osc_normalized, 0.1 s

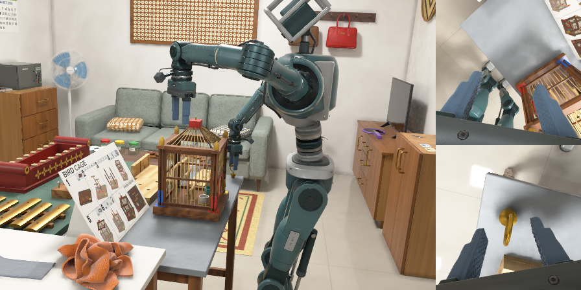R 321 -438 62, 0 0 -100, -46 89 0, 54. L 399 330 432, 0 0 -100, 64 -76 0, 64. Base. Camera 51 1658 689, 16 -96 -24, -98 -18 5

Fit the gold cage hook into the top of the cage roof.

[-0.005, 0.002, -0.070, 0.001, 0.002, 0.007, 0.02, 0.000, 0.000, 0.000, 0.000, 0.000, 0.000, -0.16, 0.000, 0.000, 0.000]
